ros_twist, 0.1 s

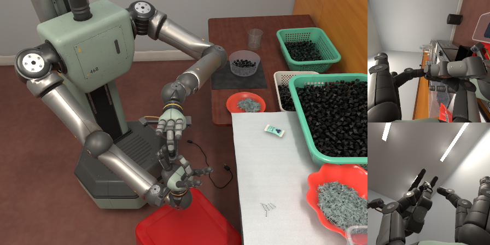R 679 -130 202, 2 -3 100, 99 14 -2, 35, tips 0 -28 145, 23 100 131, 0 25 146, -23 100 131. L 682 -137 211, 73 -68 -2, -1 1 -100, 10, tips 0 13 129, 23 -88 141, 0 -15 130, -23 -78 145. Camera 1073 -409 813, -54 44 -72, 68 73 -6

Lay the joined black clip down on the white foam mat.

right_twist: {linear: {x: 0.000, y: 0.000, z: 0.000}, angular: {x: 0.00, y: 0.00, z: 0.00}}
right_gripper: {position: 0.035}
right_thumb: {thumb_x: 0.000, thumb_y: 0.000, thumb_z: 0.000}
right_index: {index_x: 0.000, index_y: 0.000, index_z: 0.000}
right_middle: {middle_x: 0.000, middle_y: 0.000, middle_z: 0.000}
right_ring: {ring_x: 0.000, ring_y: 0.000, ring_z: 0.000}
left_twist: {linear: {x: -0.003, y: 0.004, z: 0.000}, angular: {x: 0.00, y: 0.00, z: 0.00}}
left_gripper: {position: 0.000}
left_thumb: {thumb_x: 0.000, thumb_y: 0.000, thumb_z: 0.000}
left_index: {index_x: 0.000, index_y: 0.000, index_z: 0.000}
left_middle: {middle_x: 0.000, middle_y: 0.000, middle_z: 0.000}
left_ring: {ring_x: 0.000, ring_y: 0.000, ring_z: 0.000}
